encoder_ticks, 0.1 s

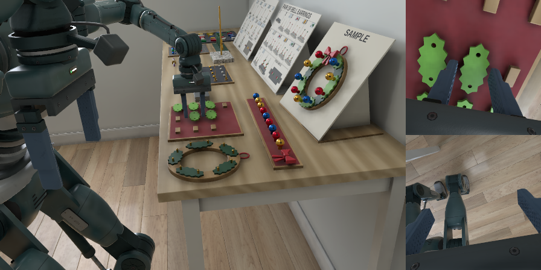R joints 113 79 -86 136 -67 105 -120, 281 -289 1044, 0 0 -100, 0 -100 0, 110. L joints 87 83 -108 123 78 -73 -39, 333 358 829, 0 0 -100, -99 -17 0, 42. Torso joints 362. Base. Camera 503 -670 1253, -13 89 -43, 99 11 -7
3329,2948,1072,3597,1281,3240,685,110,3041,2994,822,3448,2938,1217,1610,42,362,0,0,2048

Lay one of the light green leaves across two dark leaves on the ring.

3329,2948,1072,3597,1281,3240,685,110,3041,2990,822,3451,2930,1211,1618,28,362,0,0,2048
